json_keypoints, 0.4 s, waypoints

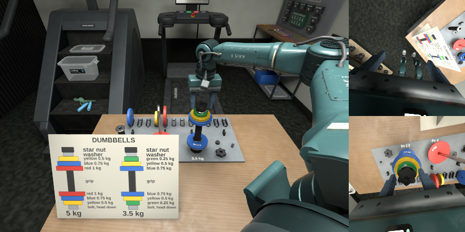R 480 -462 270, 0 0 -100, 53 85 0, 60. L 547 180 496, 0 0 -100, 0 -100 0, 110. Base. Head -36 39. Camera 99 -51 658, 63 -46 -63, -59 -81 0
{"right": {"points": [480.7, -462.4, 389.8, 459.0, -496.3, 269.9, 501.1, -428.7, 269.7]}, "left": {"points": [547.0, 179.6, 615.7, 546.9, 114.6, 495.7, 547.0, 244.6, 495.7]}, "base": [0.0, 0.0, 0.000], "head": [-0.633, 0.677]}

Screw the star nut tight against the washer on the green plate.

{"right": {"points": [480.6, -462.3, 389.7, 471.4, -476.4, 269.8, 488.8, -448.4, 269.7]}, "left": {"points": [547.0, 179.7, 615.9, 546.9, 114.6, 496.0, 546.9, 244.6, 495.9]}}
